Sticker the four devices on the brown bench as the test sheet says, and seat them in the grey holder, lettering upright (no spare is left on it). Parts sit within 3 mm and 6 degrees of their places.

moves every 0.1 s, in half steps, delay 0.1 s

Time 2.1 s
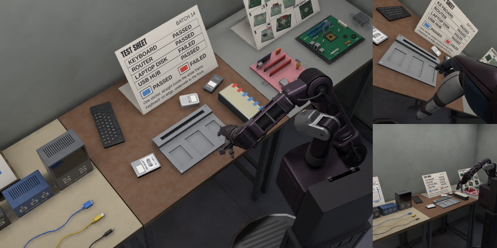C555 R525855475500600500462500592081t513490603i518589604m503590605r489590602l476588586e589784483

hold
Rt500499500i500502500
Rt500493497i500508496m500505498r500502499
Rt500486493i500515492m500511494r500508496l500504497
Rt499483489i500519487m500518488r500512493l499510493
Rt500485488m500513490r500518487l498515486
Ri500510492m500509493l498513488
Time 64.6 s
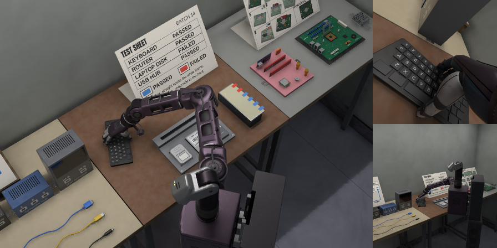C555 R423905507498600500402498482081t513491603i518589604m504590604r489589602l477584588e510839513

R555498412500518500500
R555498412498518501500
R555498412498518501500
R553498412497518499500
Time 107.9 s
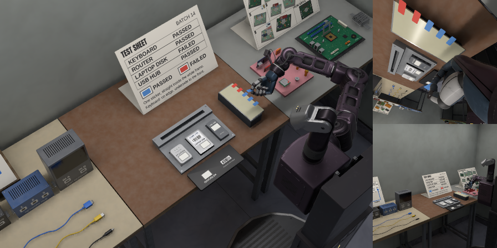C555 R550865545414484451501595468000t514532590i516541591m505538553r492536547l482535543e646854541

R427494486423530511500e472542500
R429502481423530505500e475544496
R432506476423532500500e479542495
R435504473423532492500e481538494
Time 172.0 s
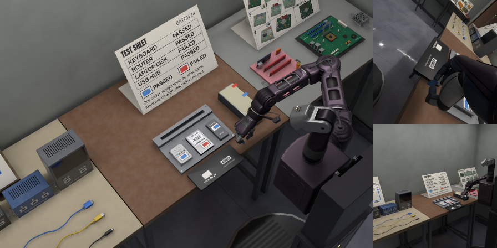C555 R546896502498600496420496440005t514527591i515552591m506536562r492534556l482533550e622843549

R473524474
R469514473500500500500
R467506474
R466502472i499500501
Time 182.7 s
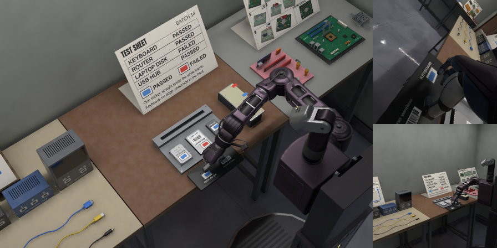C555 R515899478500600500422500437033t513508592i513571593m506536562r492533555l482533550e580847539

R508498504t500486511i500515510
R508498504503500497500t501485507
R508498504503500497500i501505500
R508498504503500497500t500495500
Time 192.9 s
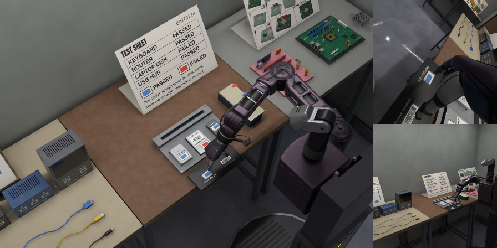C555 R519886477505600504422507438058t513490603i513584605m506536562r492533555l482533550e579837539

R504458492
hold
hold
hold
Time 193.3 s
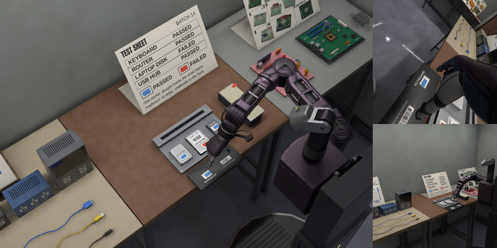C555 R519881477506600504422507438059t513490603i513587604m506536562r492533555l482533550e579834539

hold
hold
hold
R497500499
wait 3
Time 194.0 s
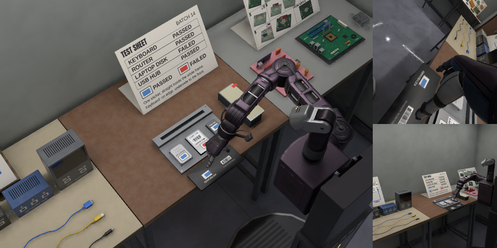C555 R519881477506600504422507438059t513490603i513587604m506536562r492533555l482533550e579834539

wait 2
B500501500
B500505500
B500513500
B501522500
B501530500
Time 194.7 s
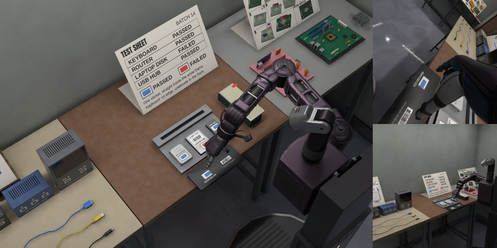C555 R517881475505600504422507438059t513490603i513587604m506536562r492533555l482533550e575834536

B502537499
B502543499
R501498497 B502550499
B502556500
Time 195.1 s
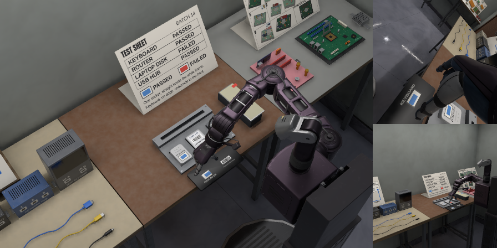C555 R504881466505600504422507438059t513490603i513587604m506536562r492533555l482533550e562834526

B502561500
B503566500
B503570499
B503573499
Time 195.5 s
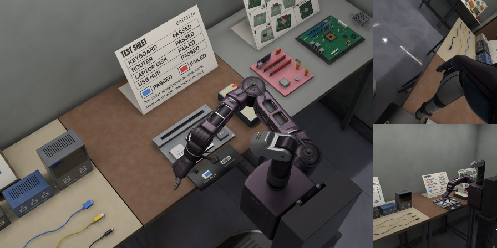C555 R483881450506600504422507438059t513490603i513587604m506536562r492533555l482533550e541834510

B503575499
B503576499
B503577499
B502575499
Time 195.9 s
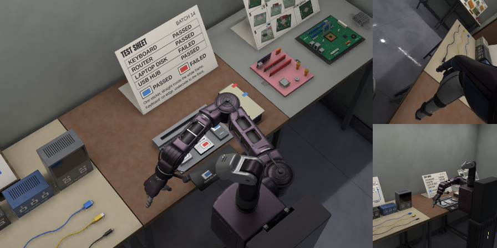C555 R455881430506600504422507438059t513490603i513587604m506536562r492533555l482533550e516834492

B503575499
B503572500
B503569500
B502566499
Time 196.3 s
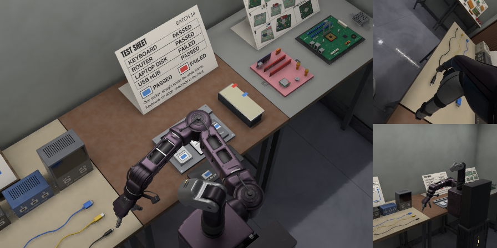C555 R434881415506600504422507438059t513490603i513587604m506536562r492533555l482533550e492834475

B502560499
B502555499
B502549500
B502543500
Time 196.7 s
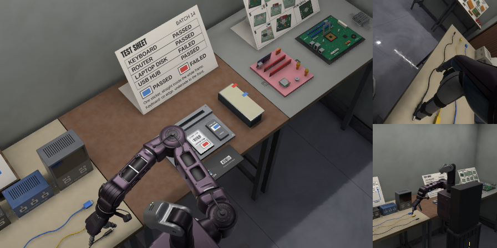C555 R415881400506600504421507439059t513490603i513587604m506536562r492533555l482533550e474834461

B501536500
B501528500
B501520500
B501512500
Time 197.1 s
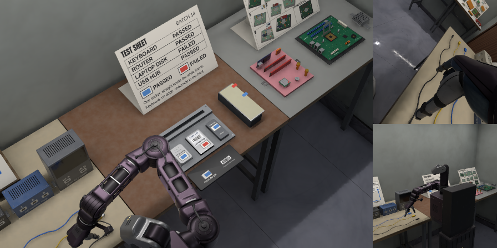C555 R403881392506600505421507439059t513490603i513587604m506536562r492533555l482533550e464834454

hold
hold
hold
hold
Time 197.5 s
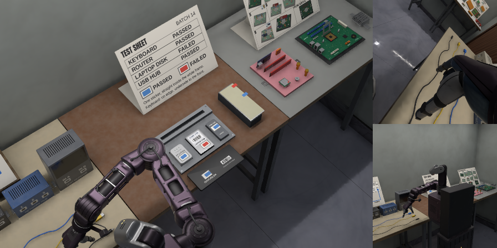C555 R402881391506600504421507439059t513490603i513587604m506536562r492533555l482533550e463834453

hold
hold
hold
Rt500497499i501506498m499501504r500500501
Rt500491495i502512494m498511520r499500511l501499506
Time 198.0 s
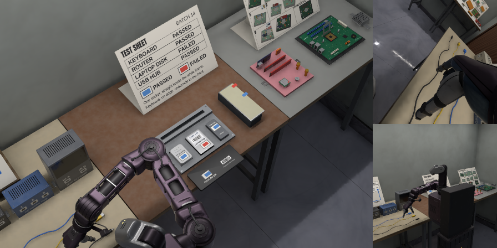C555 R402881391506600504421507439060t513489603i513588604m505536563r492533555l482533550e463834453

Rt500484491i504518490m498540534r497522536l499506525
Rt499483488i504517489m498566526r496553540l495535538
Rt498488490i503513490m499565508r497576520l491566520
Ri502509492r500560499l491565499
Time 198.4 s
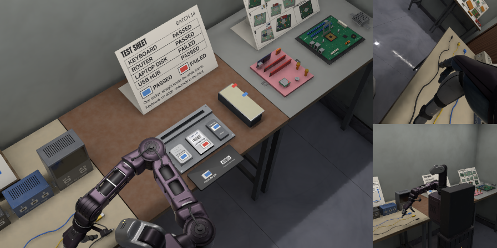C555 R402881391506600504421507439081t512473594i516603597m503583599r489563596l479548584e463834453

Ri501506494
Rt502499499i500502497r501510494l501513489
R502498499498500501500t502502502i500491506m501494505r500494505l503495504
R514492508487506498500t501510508i500485510m501488509r500489509l504491508
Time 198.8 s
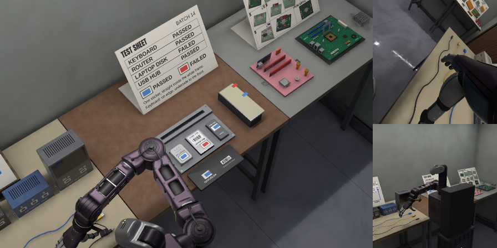C555 R402881391506600504421507439081t512469590i518610590m503610591r489610589l474602574e463834453

R528484519471512498500t500511509i500487509m500488509r500488509
R548474533454522496500t500510507i500488508m500488508r500488508l501490508
R565466544438528493500t500506504i500489506m500488507r500487506l500490507
R576466551427534493500t500505503i500487505m500488505r500487504l500491506
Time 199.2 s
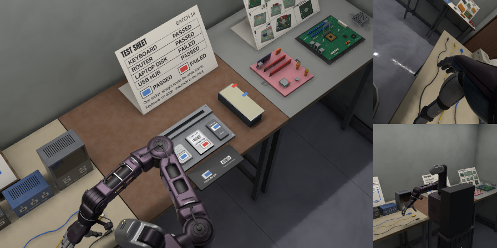C555 R408877395506598483416496446081t513480599i518595602m503596602r489595600l476591584e479840460

R579470552423536492500t500506503i500486503m500488503r500488502l500491505
R579480552424536489500t500508504i500491501m500489501r500488500l501491504
R578490550422536486500t500513504i500488500m500488500r500489500l501490503
R580500550424536483500t500512503i500489500m500489500r500489500l500489502
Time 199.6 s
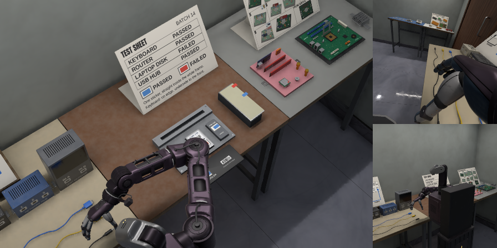C555 R423872404501578437406480473080t512488602i518579606m503582606r489579602l477579590e509853461

R579508548424536483500t500510502i500489500m500489500r500488500l500493501
R580512545425536482500t500512500i500490500m500488500r500489500l500495500e635524449
R578514546425536481500t500511500i500495500m500495500r500495500l500495500
R572514540432534482500t500509500i500496500m500494500r500496500
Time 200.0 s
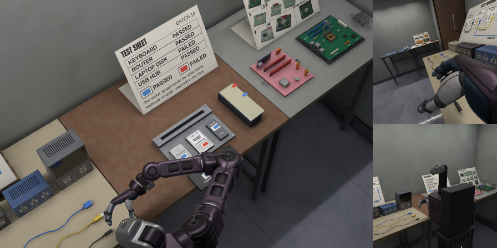C555 R438872412488540409401485506052t512502605i518566606m503568606r489566602l477569592e535858452

R562512535441530483500t500510500e585502446
R555510529448526485500t500501500i500497500m500498500e572506446
R547510523455520489500t501507499i500494499m500496499e560514448
R541510519462518490500t500504500i500500499m500499500e551522447
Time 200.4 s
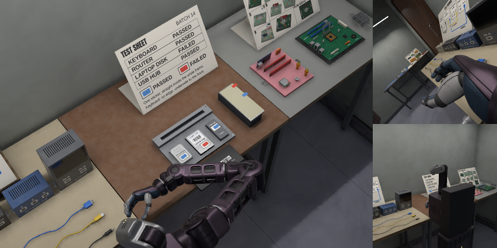C555 R449872419472505404404501528040t512511605i517563606m503564606r489563602l477566592e549859441

R536508517467516491500t500508499i500497499m500497499e544528446
R535506515469516490500t500502500i500503500m500501500e543526444
R538506518464518490500i500502501e545524437
R546508521459524487500e549520425
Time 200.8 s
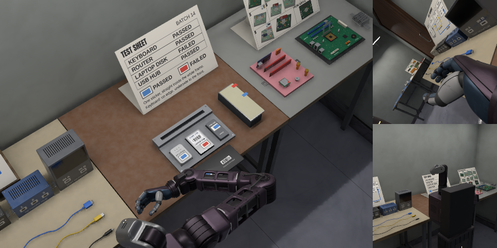C555 R456873422461487409408514537032t513517604i517561605m503562605r489563602l477566592e557863431

R556510526452528486500t500499500e552520409
R566510529445532484500e554520391
R576510534437536480500e550524369
R584510537433542480500e543522355
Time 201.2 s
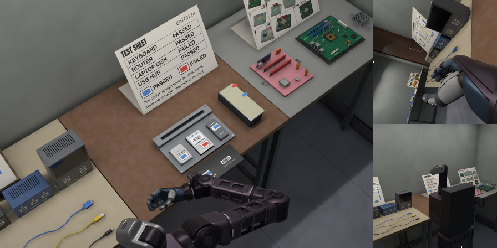C555 R467874428443464426419536546035t513516604i518563606m503563605r489563602l477566592e567867411

R588510538430544479500e532514350
R589510540430548479500e520504356
R589508540433550480500e509496367
R592508543435552479500e502490378
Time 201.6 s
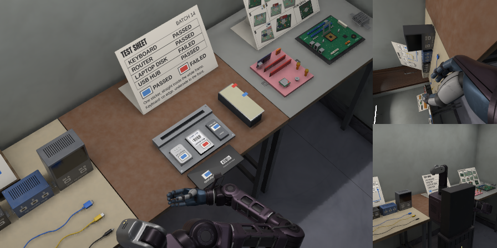C555 R483875437420450466440567544035t513515604i518563606m503563605r489563602l477566592e572868384

R595506544437554478500e491496388
R596508546439558478500e481506402
R599508549442562476500e477512419
R602516552447564477500e481508443
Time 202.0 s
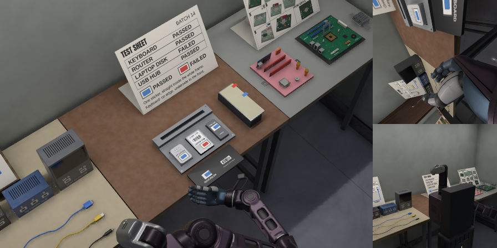C555 R502877446410459517464589529035t513515604i518563606m503563605r489563602l477566592e569867366

R603526556452564475500e488506466
R604542558458564473500e489514487
R600556559464562473500e485532501
R585578552472552476500e472562510
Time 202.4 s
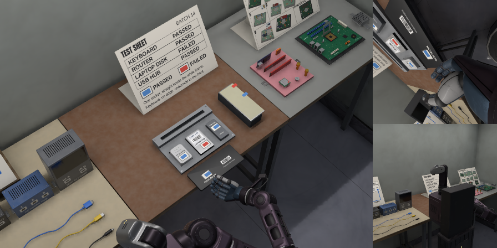C555 R525885459424488564492599508035t513515604i518563606m503563605r489563602l477566592e567869362

R556596541481538483500e455590516
R525598529490522491500e444596516
R504582518494512496500e451574512
R493552509
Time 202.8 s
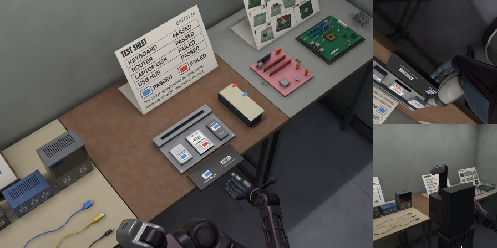C555 R533900465436499577500600501035t513515604i518563606m503563605r489563602l477566592e558885364

R492524503
hold
hold
R496500501
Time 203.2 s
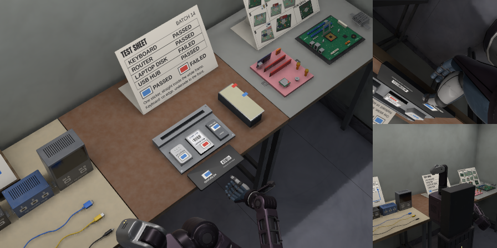C555 R533905466437500578500600500035t513515604i518563606m503563605r489563602l477566592e557886364

hold
hold
R497500503
R495498504
hold
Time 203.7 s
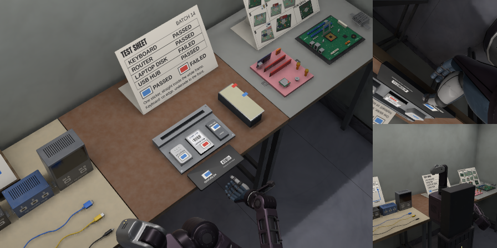C555 R533905466437500578500600500035t513515604i518563606m503563605r489563602l477566592e557887365

hold
R498500501
hold
R492500507
R479500518
R469500531
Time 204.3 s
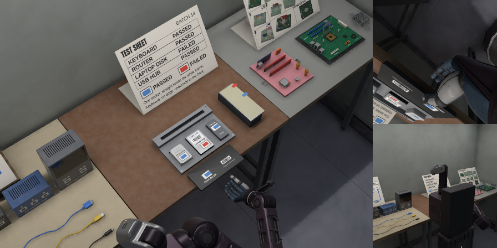C555 R532905467437500578500600500035t513515604i518563606m503563605r489563602l477566592e557887366

R464500536
R464500536
R467500533
R473500525
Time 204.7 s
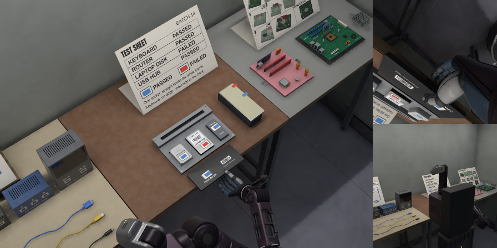C555 R526905474437500578500600500035t513515604i518563606m503563605r489563602l477566592e557889373

hold
hold
hold
hold
R498500501
